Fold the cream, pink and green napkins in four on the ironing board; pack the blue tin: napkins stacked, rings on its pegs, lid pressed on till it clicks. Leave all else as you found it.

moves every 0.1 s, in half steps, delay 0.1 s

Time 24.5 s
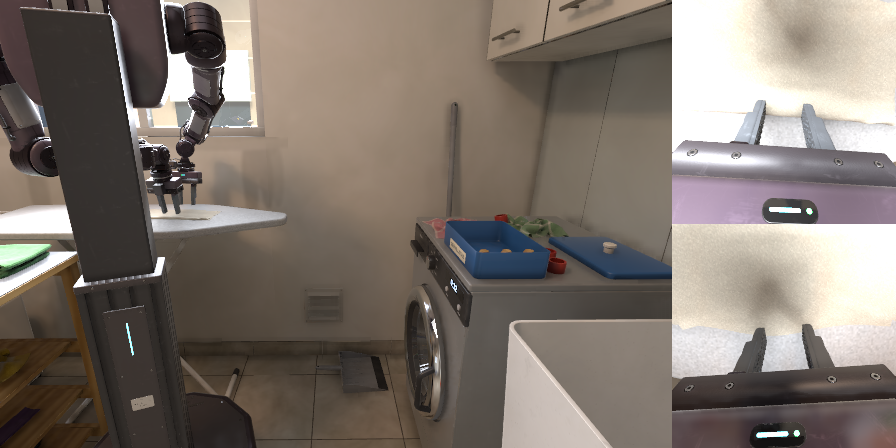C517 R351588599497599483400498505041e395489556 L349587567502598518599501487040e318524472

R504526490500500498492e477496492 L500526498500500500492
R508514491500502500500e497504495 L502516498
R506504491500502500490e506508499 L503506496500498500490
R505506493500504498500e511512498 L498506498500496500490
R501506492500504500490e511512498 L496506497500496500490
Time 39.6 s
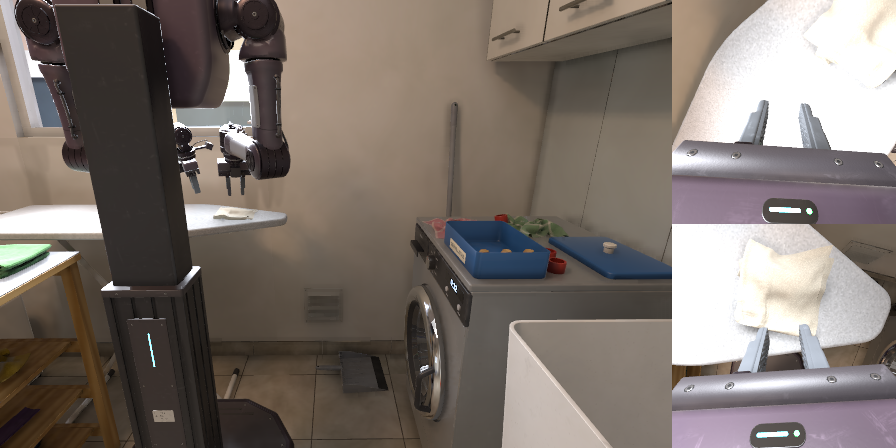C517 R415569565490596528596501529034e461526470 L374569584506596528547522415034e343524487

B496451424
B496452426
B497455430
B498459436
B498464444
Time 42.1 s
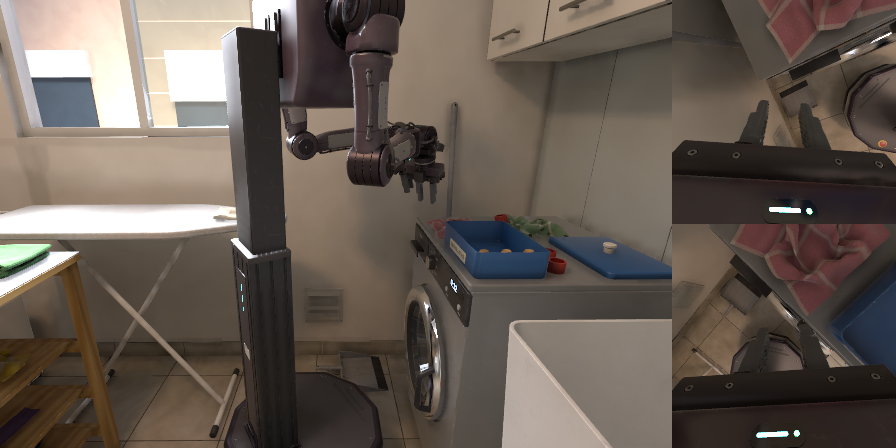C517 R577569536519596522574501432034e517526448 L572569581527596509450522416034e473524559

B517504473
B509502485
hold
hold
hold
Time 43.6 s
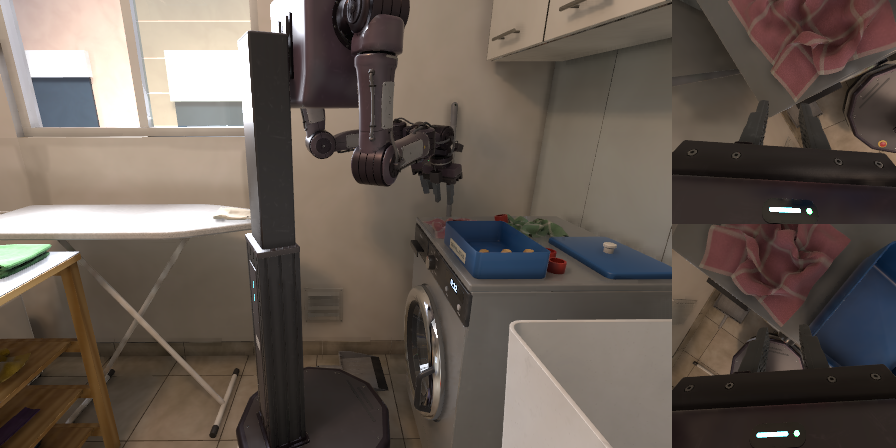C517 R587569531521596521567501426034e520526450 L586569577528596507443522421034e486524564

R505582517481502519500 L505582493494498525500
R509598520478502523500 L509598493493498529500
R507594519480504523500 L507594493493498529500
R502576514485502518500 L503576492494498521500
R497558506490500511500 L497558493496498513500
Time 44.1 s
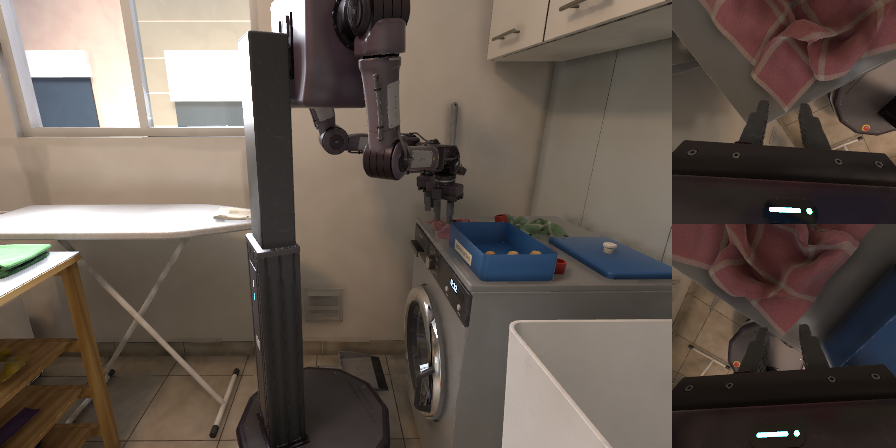C517 R589589536505600505566500424034e528524463 L589589576507600502441505419034e499520567

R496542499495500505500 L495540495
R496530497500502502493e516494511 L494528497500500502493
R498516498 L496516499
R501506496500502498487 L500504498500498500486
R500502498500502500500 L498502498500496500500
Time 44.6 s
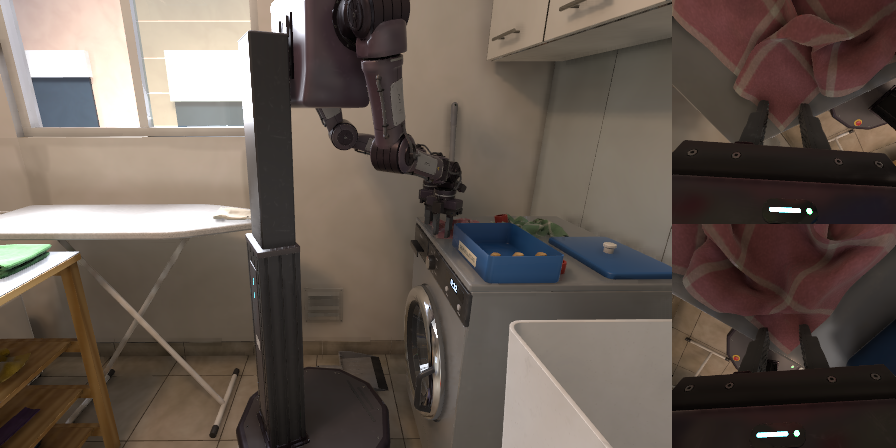C517 R589599537500600500565500424034e533522469 L589599575500600500442500419034e505517568

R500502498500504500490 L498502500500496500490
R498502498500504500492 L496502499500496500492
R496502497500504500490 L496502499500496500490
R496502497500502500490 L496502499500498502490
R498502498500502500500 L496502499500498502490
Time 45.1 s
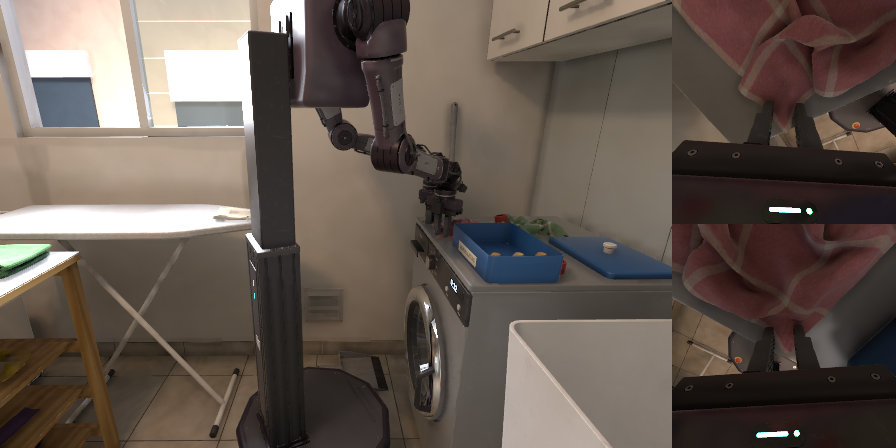C517 R589599537500600500563500422021e533522469 L589599575501600500445500417023e505517568

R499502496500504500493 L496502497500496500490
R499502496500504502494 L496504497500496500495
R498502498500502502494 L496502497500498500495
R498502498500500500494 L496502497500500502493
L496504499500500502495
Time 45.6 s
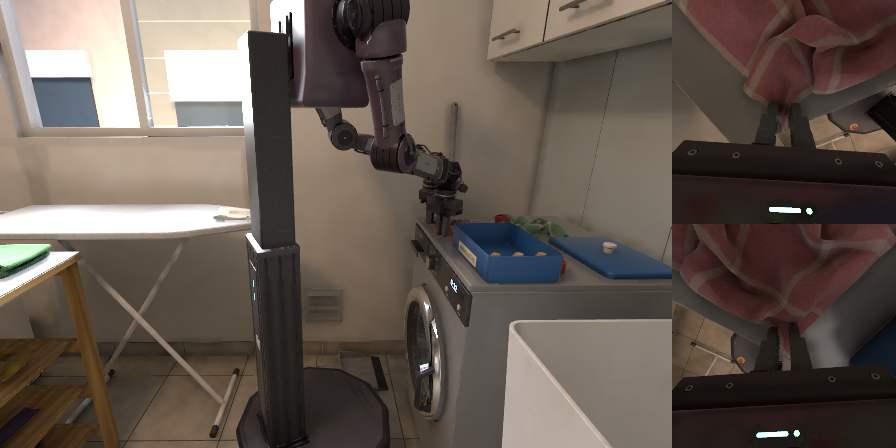C517 R589599537500600500561500420011e533522469 L589599575501600500446500416009e505517568

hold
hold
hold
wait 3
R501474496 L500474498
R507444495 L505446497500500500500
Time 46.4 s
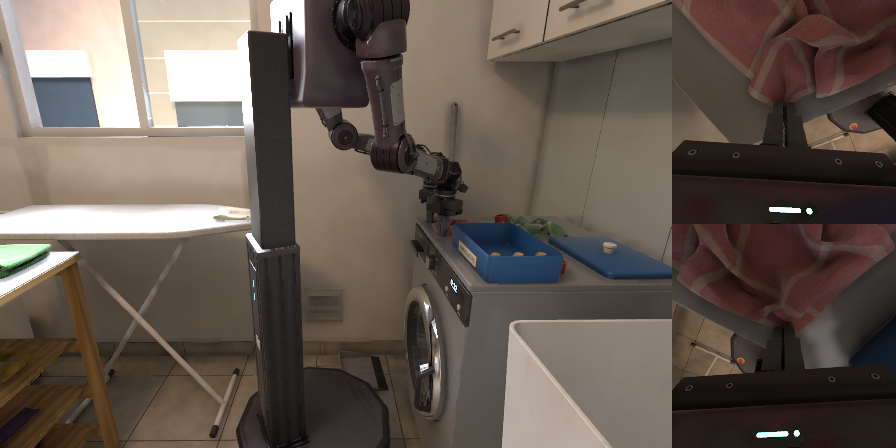C517 R589599537500600500561500420001e533522469 L589599575500600500446500416002e505517568

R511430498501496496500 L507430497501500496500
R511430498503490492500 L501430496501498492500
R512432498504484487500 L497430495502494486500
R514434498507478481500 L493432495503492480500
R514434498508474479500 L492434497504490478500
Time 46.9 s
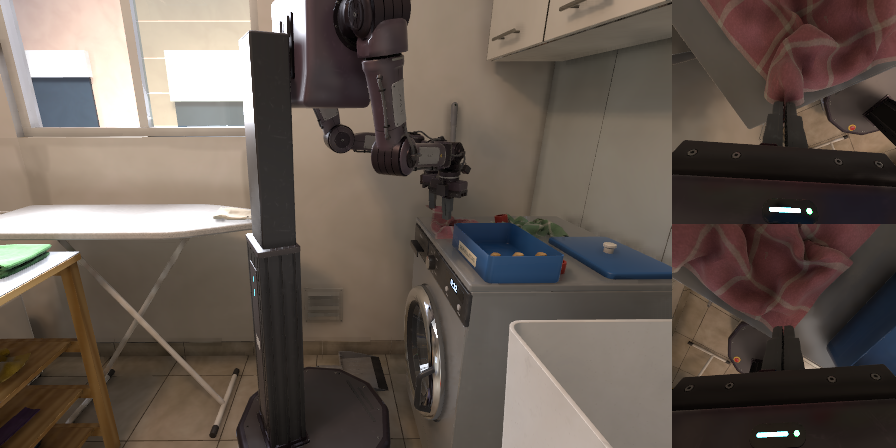C517 R592582537506600503566498425001e533523464 L590583575506600501448504415002e500520563

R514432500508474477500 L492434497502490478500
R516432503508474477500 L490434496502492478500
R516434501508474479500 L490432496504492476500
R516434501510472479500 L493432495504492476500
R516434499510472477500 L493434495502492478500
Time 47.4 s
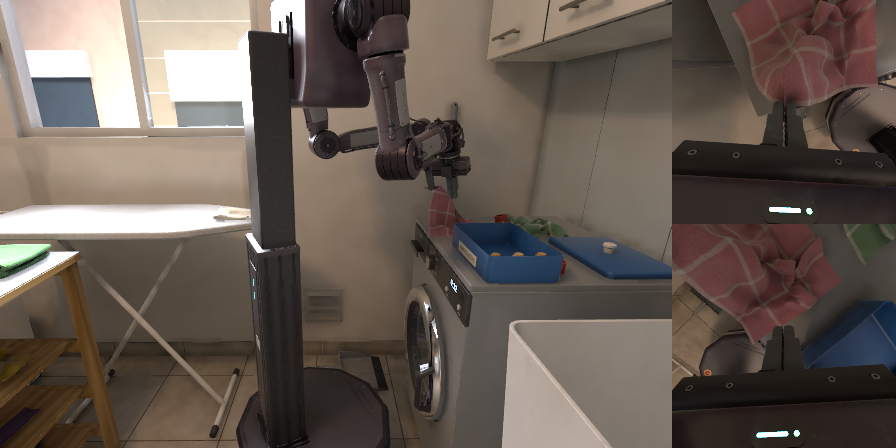C517 R597564537524596514581488443001e534524454 L588564574527596505458517411002e487524559

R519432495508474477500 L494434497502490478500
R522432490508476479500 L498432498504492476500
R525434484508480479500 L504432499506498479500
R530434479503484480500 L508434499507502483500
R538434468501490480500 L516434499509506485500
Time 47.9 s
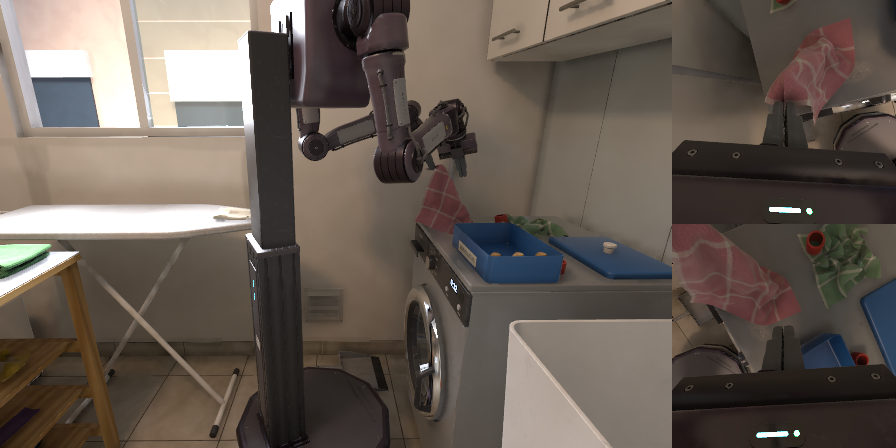C517 R603546536538588529589474462001e533525448 L587546573547588511469528409002e479525559

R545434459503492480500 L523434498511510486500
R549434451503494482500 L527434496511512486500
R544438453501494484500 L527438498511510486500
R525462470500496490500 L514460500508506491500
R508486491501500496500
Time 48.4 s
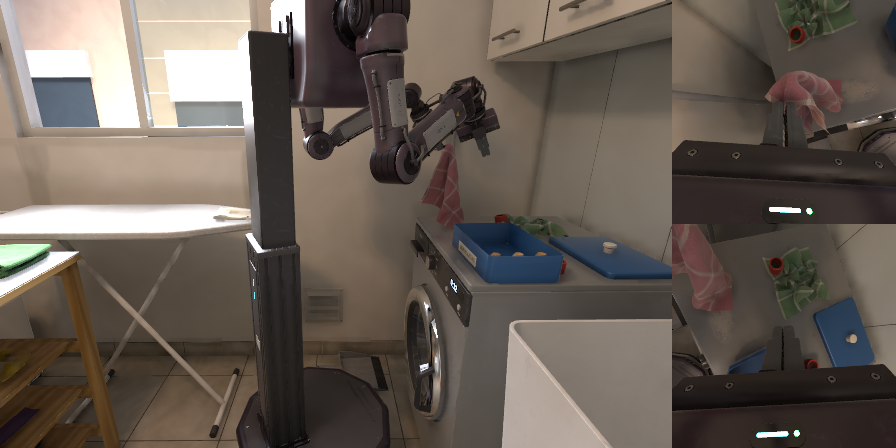C517 R615528525550579534586459469001e530525449 L594528573559579514466541415002e484524561

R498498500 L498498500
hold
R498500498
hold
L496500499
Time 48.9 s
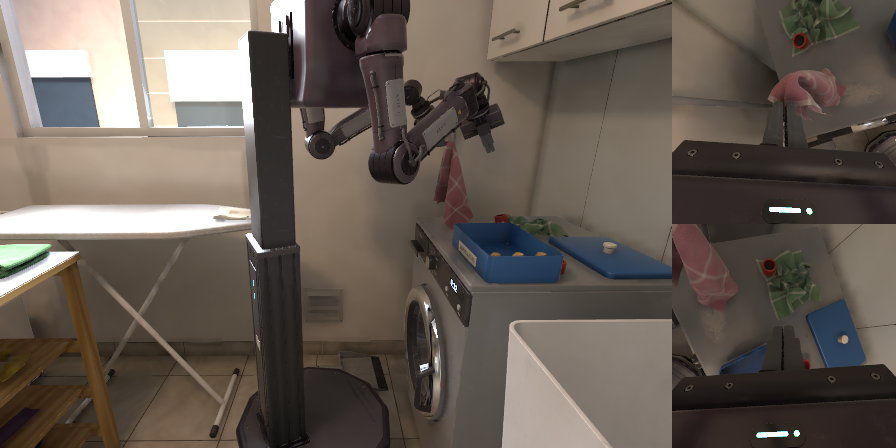C517 R616527524551578535585458469001e530525449 L595526573560579515465542416002e485524562

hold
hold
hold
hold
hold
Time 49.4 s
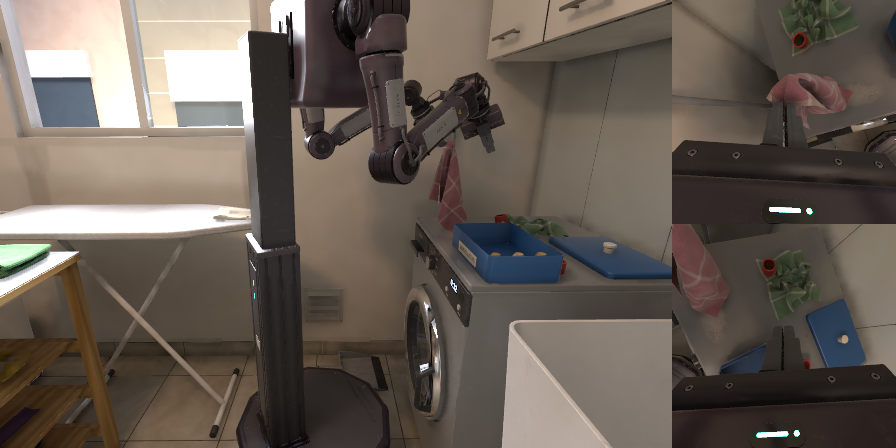C517 R616527524551579535585458469001e530525449 L594527573560579515465542416002e485524562

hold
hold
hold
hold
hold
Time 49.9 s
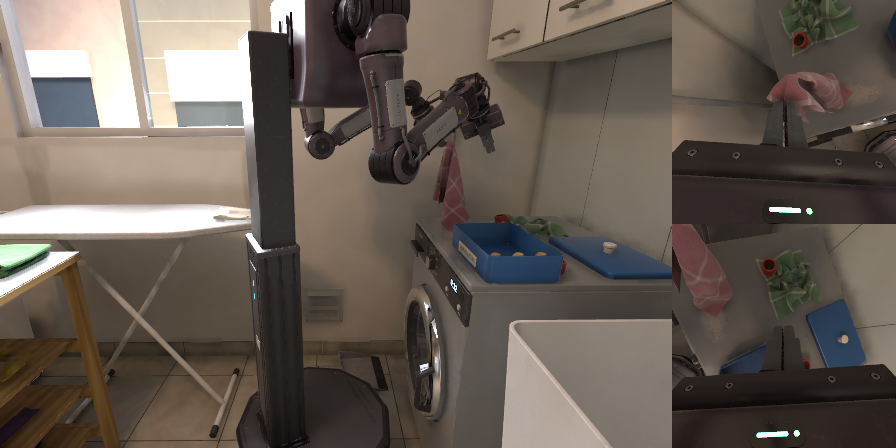C517 R616527524551579535585458469001e530525449 L594527573560579515465542416002e485524562

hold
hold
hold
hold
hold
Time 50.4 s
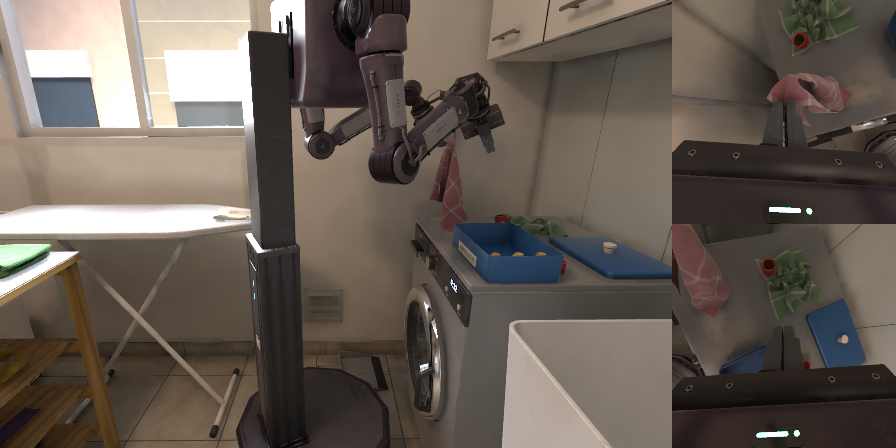C517 R616527524551579535585458469001e530525449 L594527573560579515465542416002e485524562

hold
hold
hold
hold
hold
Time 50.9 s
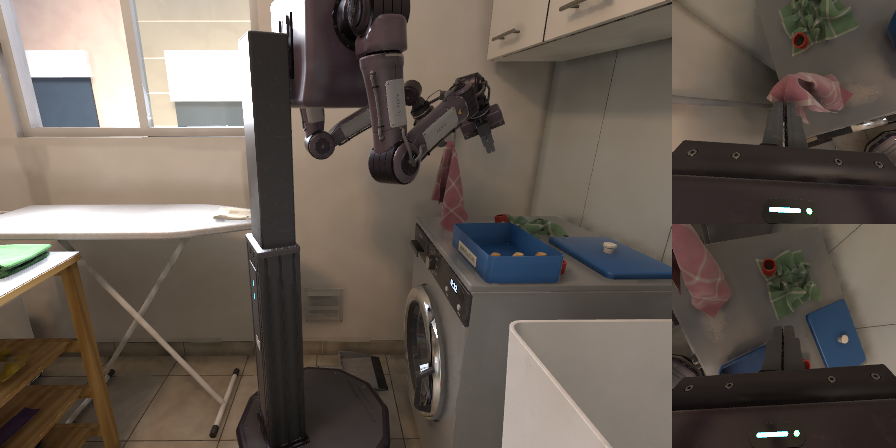C517 R616527524551579535585458469001e530525449 L594527573560579515465542416002e485524562

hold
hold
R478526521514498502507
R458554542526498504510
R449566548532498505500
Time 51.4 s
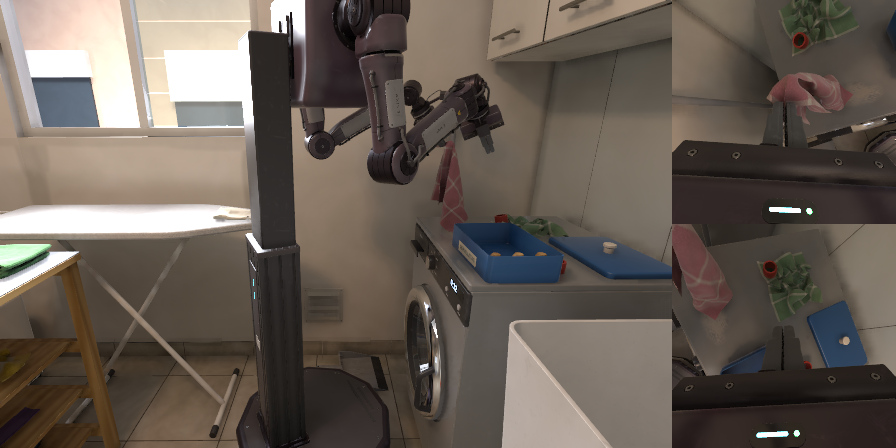C517 R615529525551577538586460467001e527525449 L595527573560579515465542416002e485524562

R451564549532498505515
R451564549531498507500
R451564549531498507506
R453562549532498505500
R453560549532498505505
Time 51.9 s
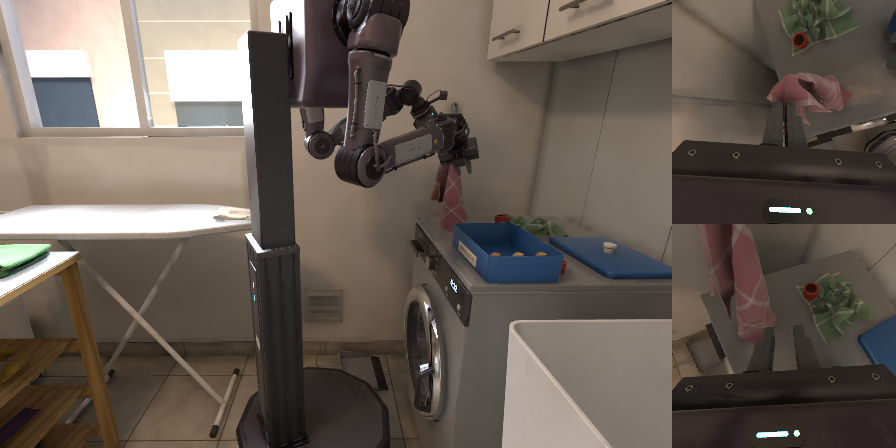C517 R602547539545566560588477459022e510525447 L594527573560579515466542416002e485524562

R452562547534496506500
R452562545534498506505e473496518
R454560545531498507500e480496521
R457554541530498505500
R473534526518498503500
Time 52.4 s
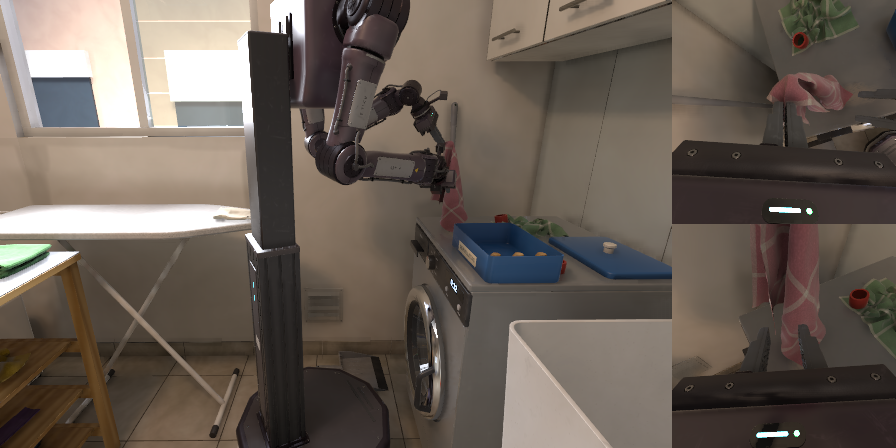C517 R589564552540548578590495457032e501524451 L594527573560579515465542416002e485525562

hold
R498498498
hold
L496498497
hold
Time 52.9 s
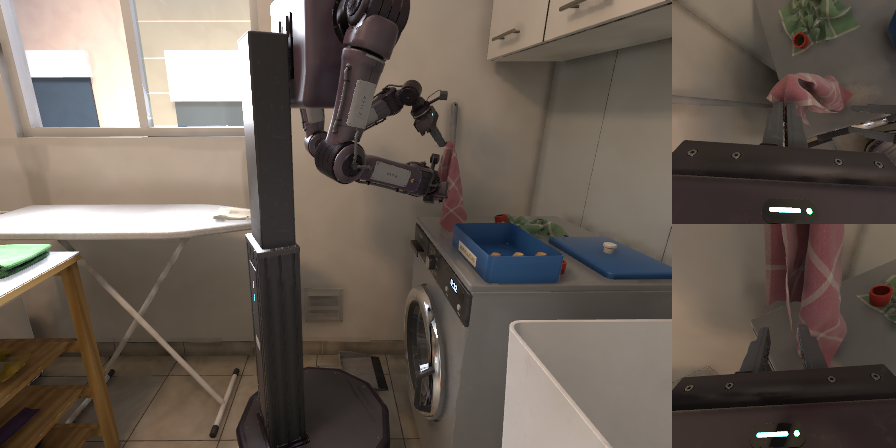C517 R586569555539542582590500457032e500524452 L594527573560579515465542416002e485524562

R498498500
R498496500
hold
hold
hold
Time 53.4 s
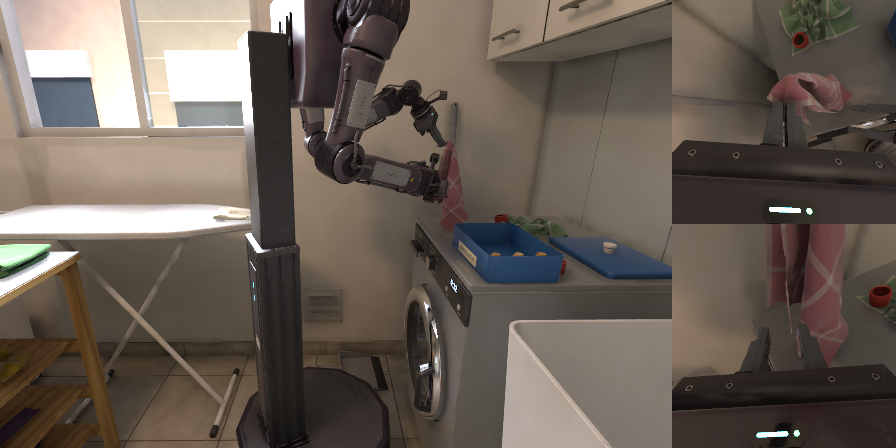C517 R586569555539543582590500457032e500524452 L594527573560579515465542416002e485524562

hold
hold
hold
R506506513
R512512526
R515514533
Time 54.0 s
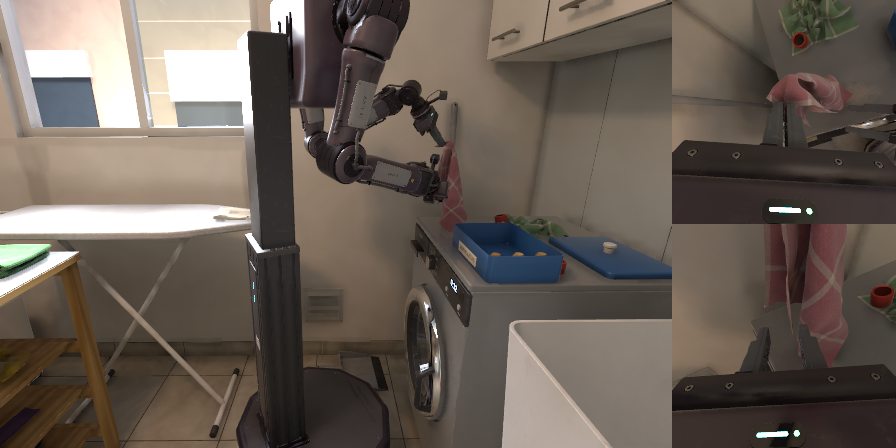C517 R587570557539543582591500457032e501524453 L594527573560579515466542416002e485524562

R515516533e537506518
R515514531e545506512
R514512527e538504513
R508506515
R501502504
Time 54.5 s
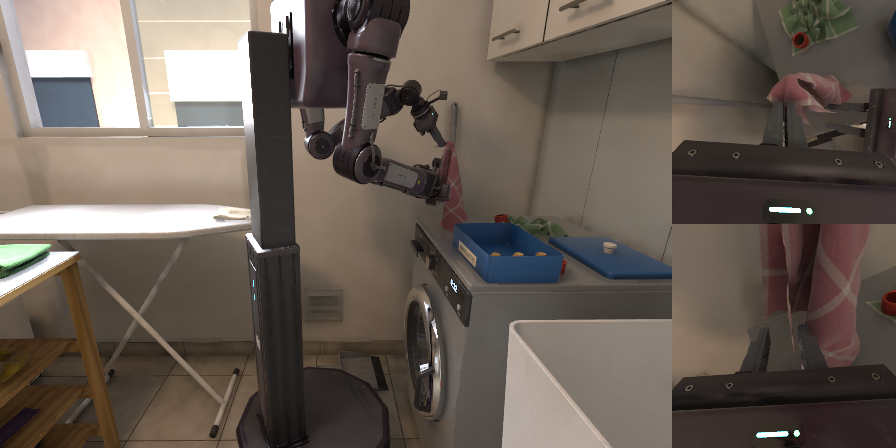C517 R591574566539542582591500458032e510525457 L594527573560579515465542416002e485524562

hold
R498498498502500500468
hold
hold
hold
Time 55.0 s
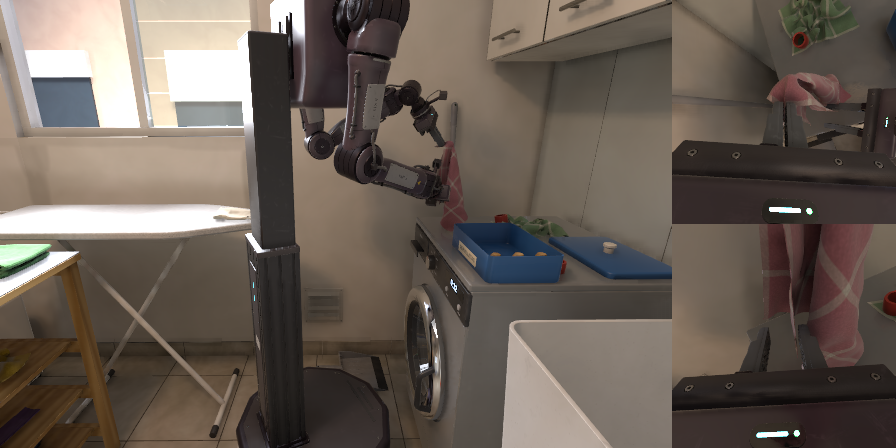C517 R591574566538542582591500457032e511525458 L594527573560579515465542416002e485525562

hold
hold
hold
hold
hold
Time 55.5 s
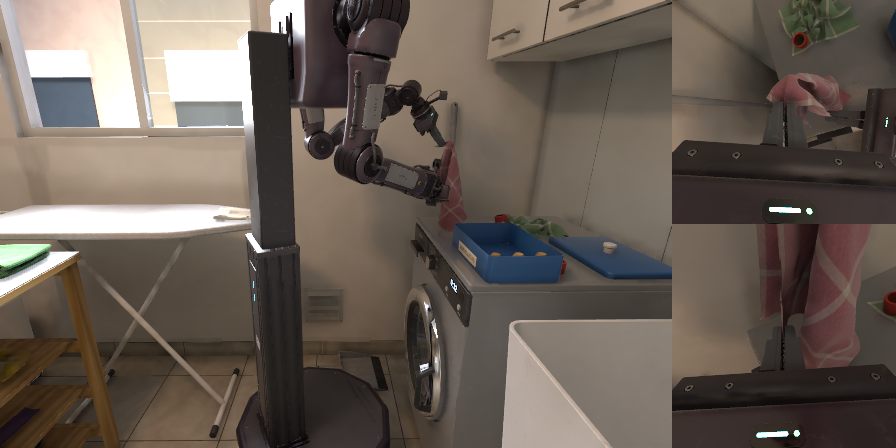C517 R591574566538542582591500458002e511525458 L594527573560579515466542416002e485524562

hold
hold
hold
hold
hold
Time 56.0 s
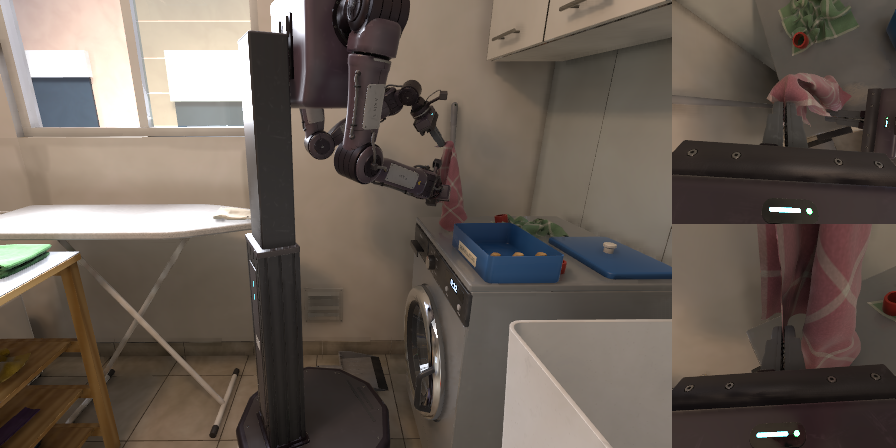C517 R591574566538542582591500458002e511525458 L594527573560579515465542416002e485524562

hold
hold
hold
R509488469489498494500
R522478441477496490500
R524474429473494489500
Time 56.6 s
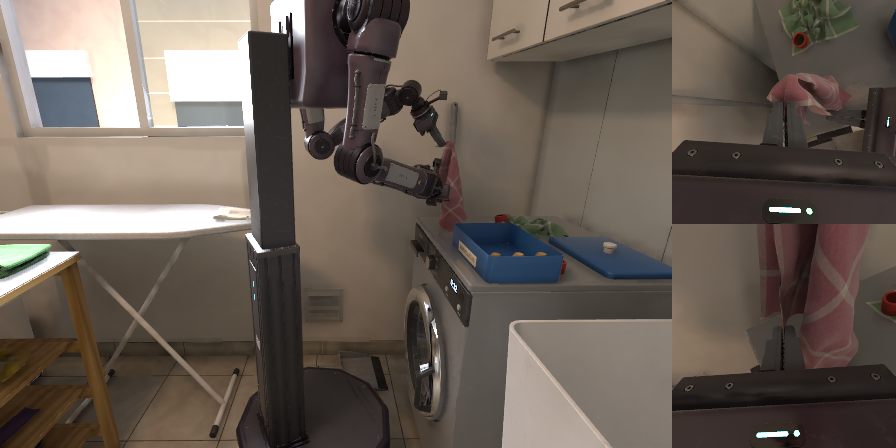C517 R592573564539544581591497458002e511525456 L594527574560579515465542416002e485525562

R524472431473494489500
R521468433473494489500
R519460436472494487500
R514450440472494487500
R510442441470494487500e509498471
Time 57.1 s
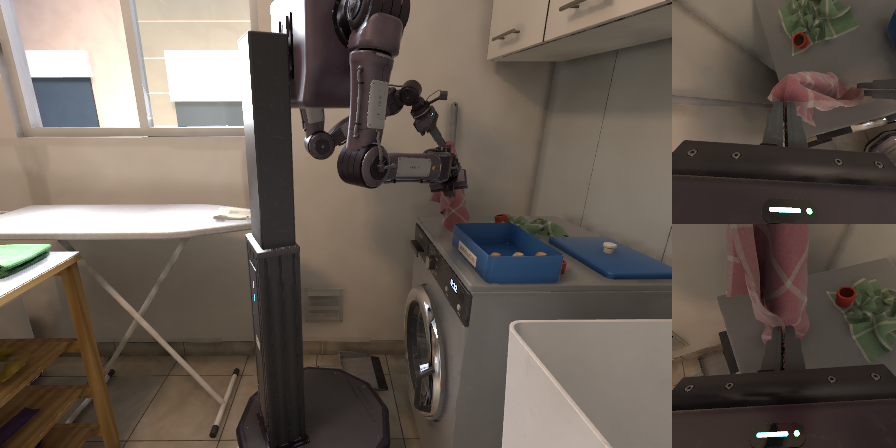C517 R599565546540559570591478466002e513526444 L594527573560579515465542416002e485525562

R512438443470494487500
R513434447470494487500
R521432457471494489500
R530430468471496489500
R536428478471496489500
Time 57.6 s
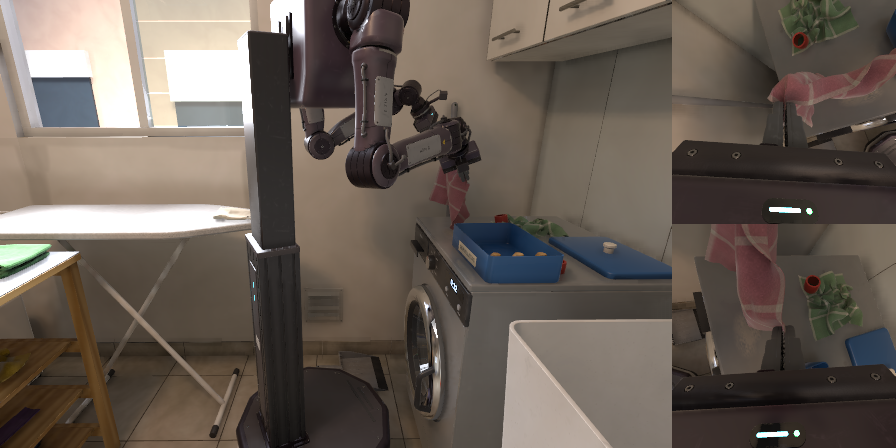C517 R603548531545571554589459480002e518525437 L594527573560579515466542416002e485524562

R539424482472494487500
R541424483474494487500
R537430484475494490500
R522456490483496493500
R505484497
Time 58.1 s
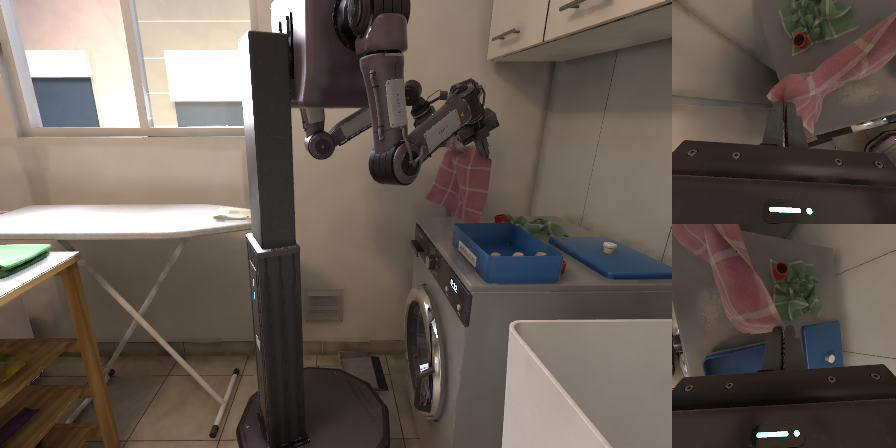C517 R614528526551578537584447497002e531525449 L594527573560579515465542416002e485525562

hold
hold
hold
hold
hold
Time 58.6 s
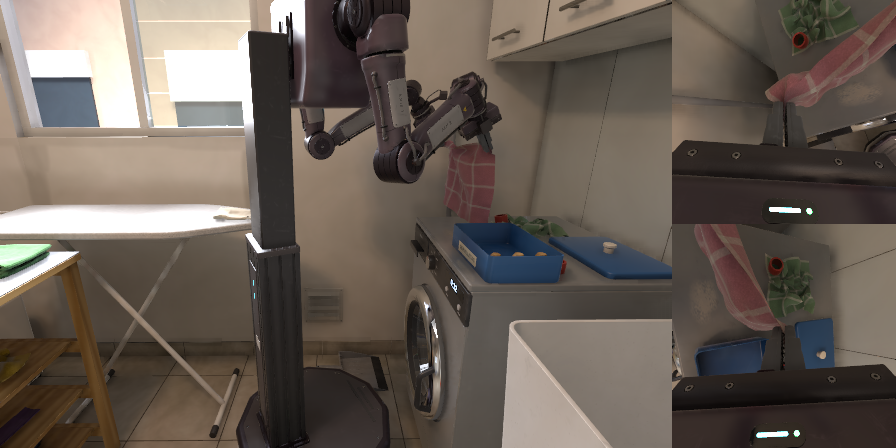C517 R615526526551578535584445499002e533525450 L594527573560579515465542416002e485525562

hold
hold
hold
hold
hold
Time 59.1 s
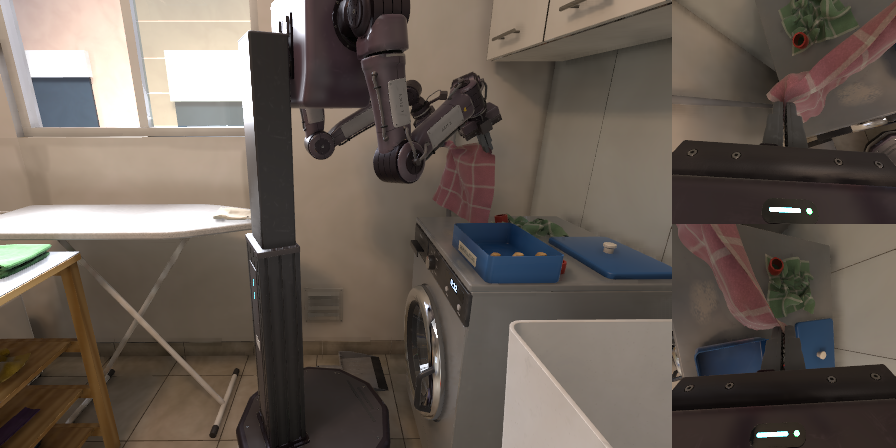C517 R615526526551578535584445499002e533525450 L594527573560579515465542416002e485525562

hold
hold
hold
R498498498
hold
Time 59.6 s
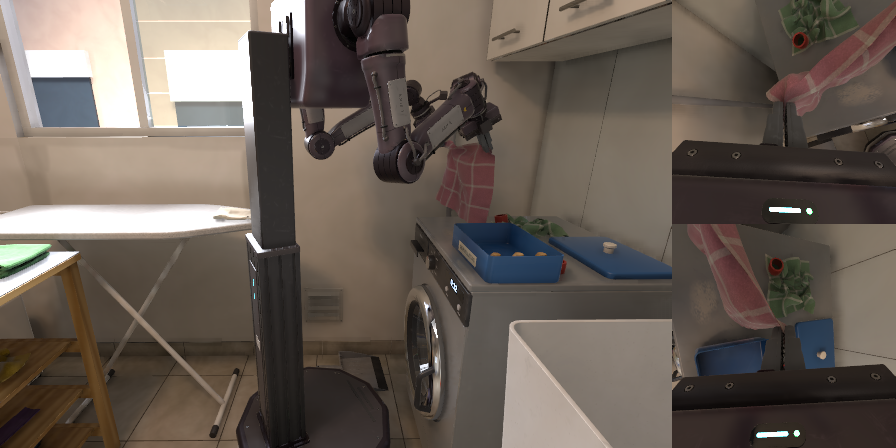C517 R615526526551578535584445499002e533525450 L594527573560579515465542416002e485525562

hold
hold
hold
hold
hold
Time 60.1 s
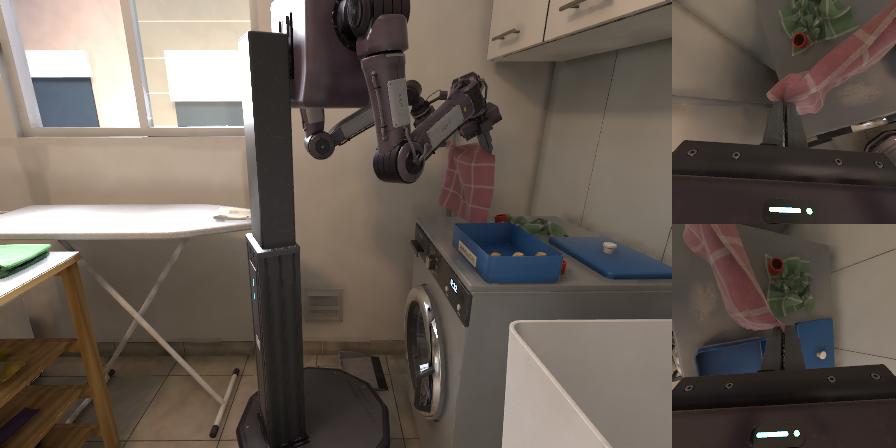C517 R615526526551578535584445499002e533525450 L594527573560579515465542416002e485525562

hold
hold
hold
hold
hold
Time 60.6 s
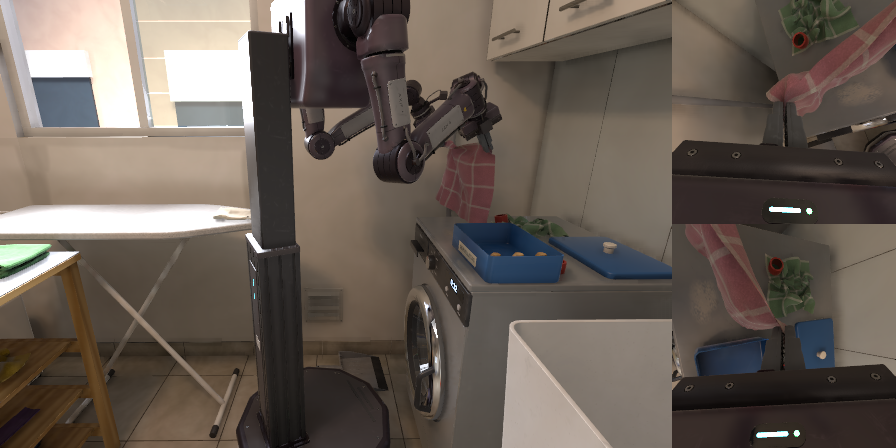C517 R615526526551578535584445499002e533525450 L594527573560579515465542416002e485525562

hold
B498500503
B493500511
B486500523
B478499535
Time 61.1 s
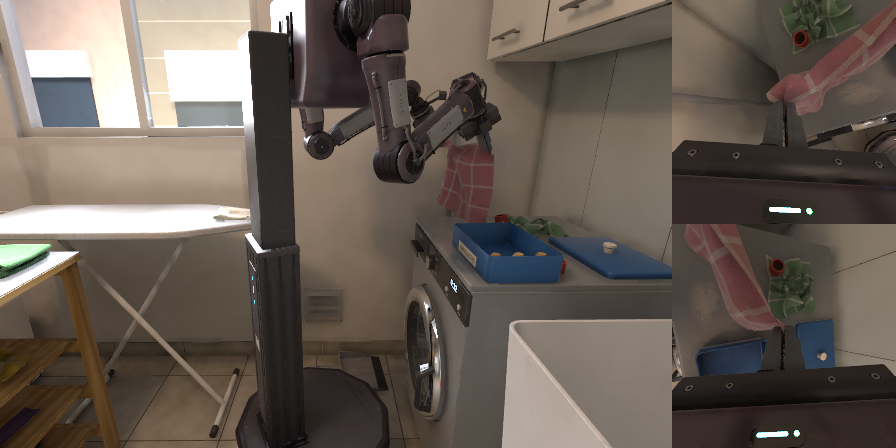C517 R615527527551578536584446500002e532525450 L593527574560579515467542416002e483525561

B472498545
L492496499500500498500 B466498553
L496496497 B462498561
B458497568
B455496573
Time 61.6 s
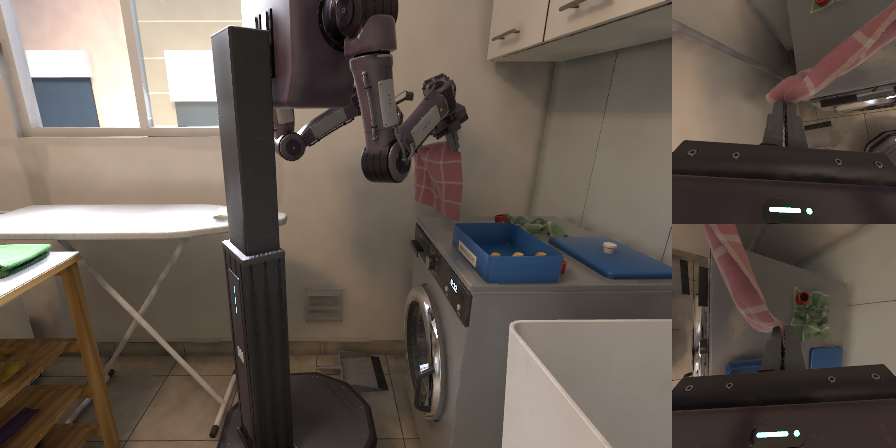C517 R591526542544578544582445515002e525525452 L562527585556578526482542411002e456525553

B453496575
B452496577
L499498496 B453496577
B454497575
B456497571
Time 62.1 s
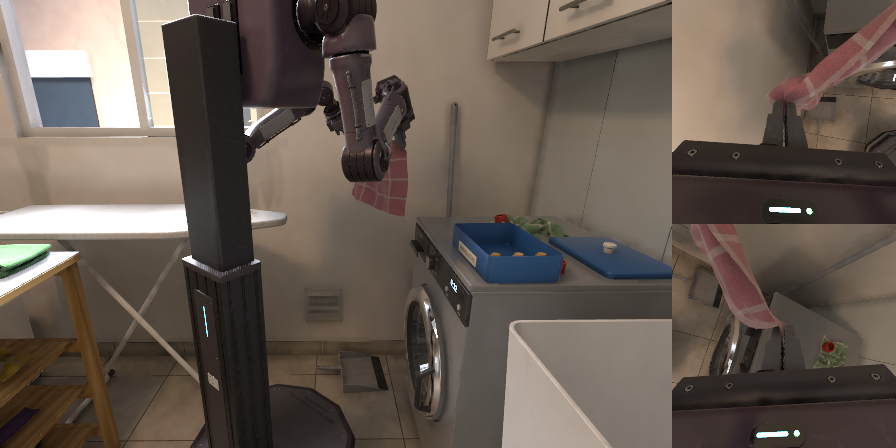C517 R551526558529578555575445538002e514525453 L510527591547578541509542410002e419525529

B460497565
B464497558
B469498550
B474499541
B481499531
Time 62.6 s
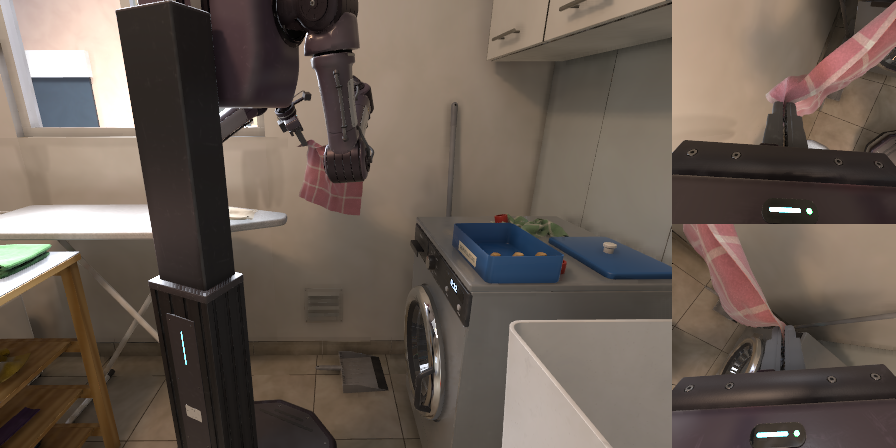C517 R516526562516578560563445555002e504525451 L468527584536578551530542414002e394524503

B488500520
B495500509
B500503506
B503509513
B504516526
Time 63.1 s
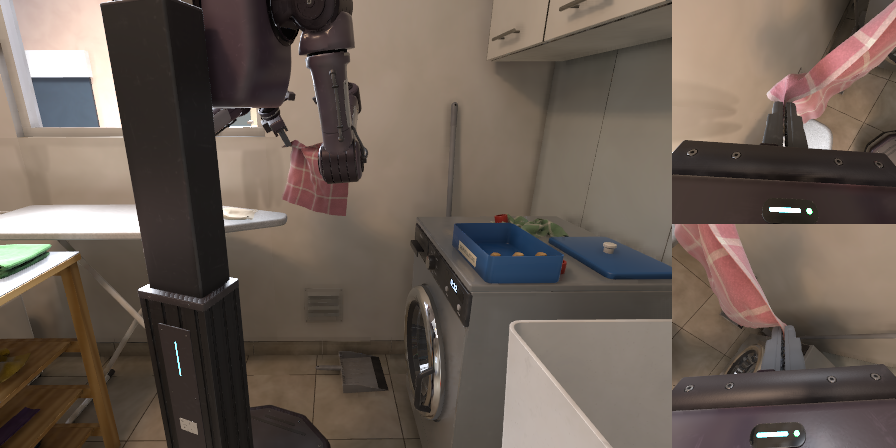C517 R505526562511578561559445559002e501525451 L457527581532578553536542417002e387524495

B505522538
B505528547
B506533556
B507538563
B508541569
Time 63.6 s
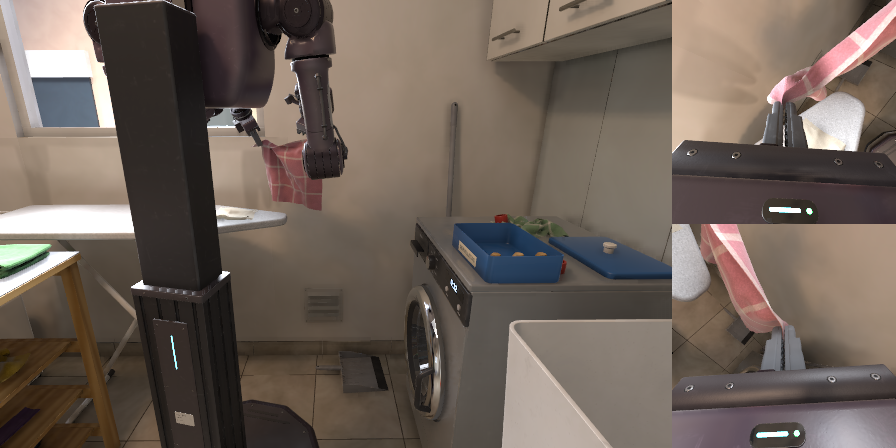C517 R475526579502578562550445567002e488525467 L424527589523578558548542423002e369525493

B508544573
B507545577
B507546578
B507545577
B508544574
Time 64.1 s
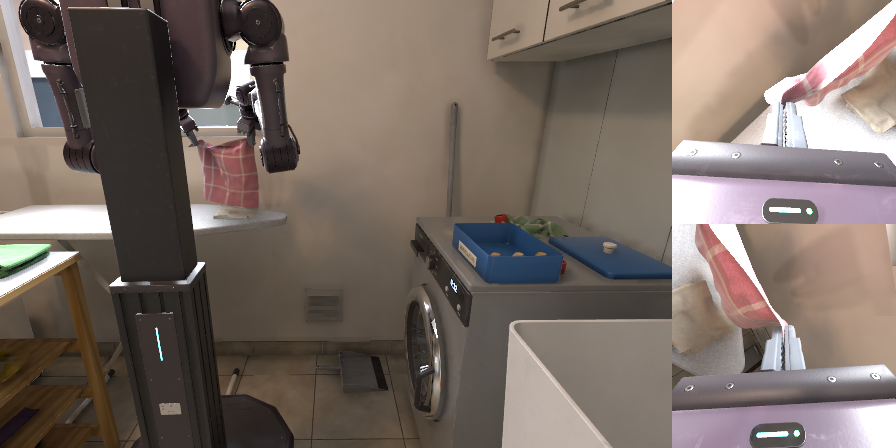C517 R414526596484578560529445579002e457525492 L362527592506578562567542439002e335525484

B507541571
B507538565
B506534558
B506529549
B505523539
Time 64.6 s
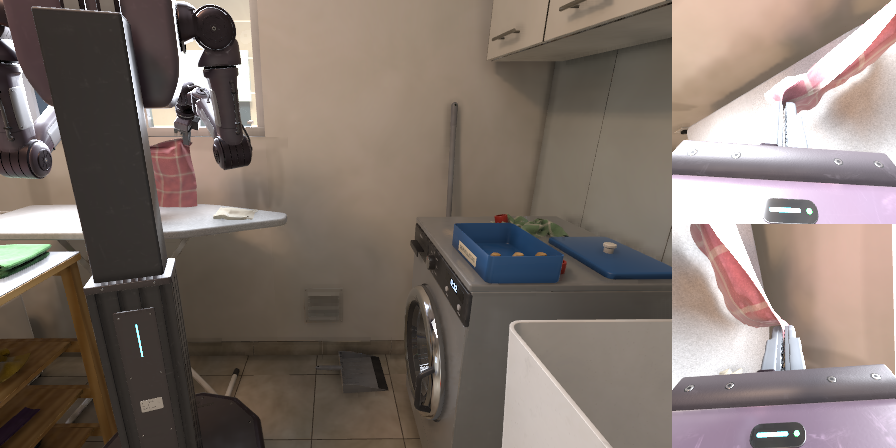C517 R354526596469578554508445583002e424525507 L305527578491578561581542459002e308525468

B504517529
B502511518
B501504507
hold
hold
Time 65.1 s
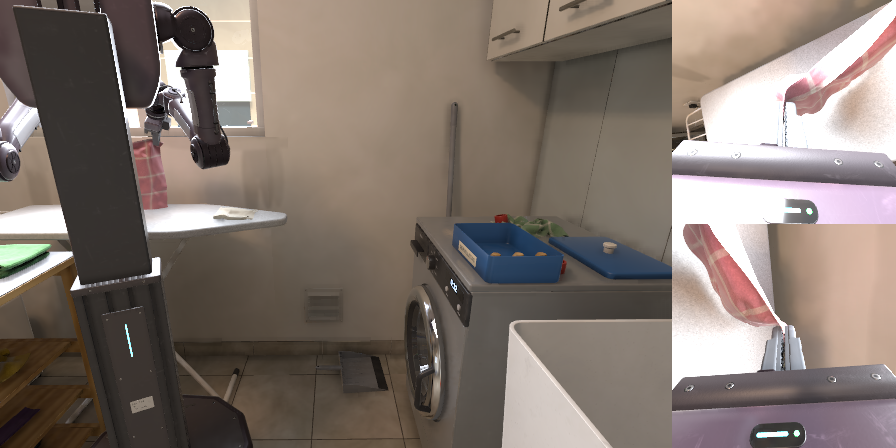C517 R333526591464578551500445584002e411525510 L285527570485578560585542467002e299524460

hold
R496498497500500500500
hold
R499498496
hold
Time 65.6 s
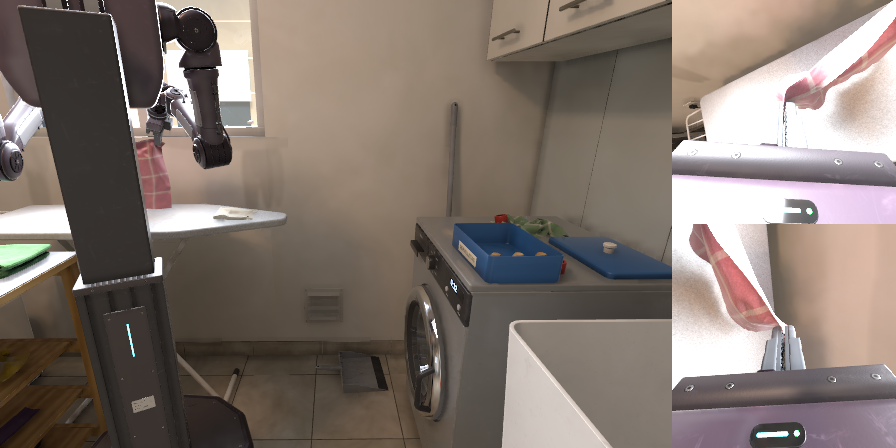C517 R334526592464578551500446584002e411525510 L287527570484578560584542467002e299524460

hold
hold
hold
hold
hold
